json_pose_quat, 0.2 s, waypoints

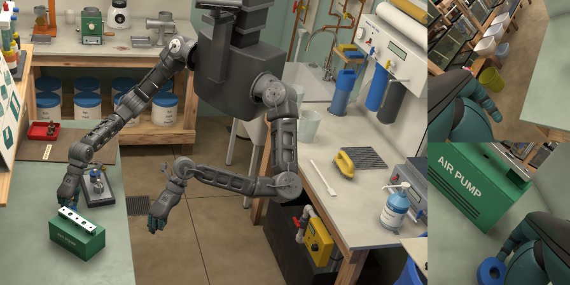R 615 -216 23, 0 -1 -100, 92 39 0, 23, tips 15 20 124, 15 73 125, 7 44 69, -10 40 61. L 554 202 188, 1 1 -100, -98 -18 -1, 16, tips 15 -25 124, 15 -69 126, 7 -43 74, -10 -40 66. Base. Camera 1422 1078 1342, -66 -52 -54, -68 73 12
{"right": {"position": [0.615, -0.216, 0.023], "rotation": [0.002, 0.552, 0.834, -0.002], "gripper": 0.023, "thumb": [0.015, 0.020, 0.124], "index": [0.015, 0.073, 0.125], "middle": [0.007, 0.044, 0.069], "ring": [-0.010, 0.040, 0.061]}, "left": {"position": [0.554, 0.202, 0.188], "rotation": [0.004, -0.767, 0.641, -0.001], "gripper": 0.016, "thumb": [0.015, -0.025, 0.124], "index": [0.015, -0.069, 0.126], "middle": [0.007, -0.043, 0.074], "ring": [-0.010, -0.040, 0.066]}, "base": [0.000, 0.000, 0.000]}

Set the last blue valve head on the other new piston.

{"right": {"position": [0.594, -0.217, 0.055], "gripper": 0.008, "thumb": [0.016, 0.032, 0.122], "index": [0.016, 0.061, 0.123], "middle": [0.007, 0.044, 0.067], "ring": [-0.010, 0.040, 0.059]}, "left": {"position": [0.553, 0.202, 0.188], "gripper": 0.015, "middle": [0.006, -0.043, 0.074]}}
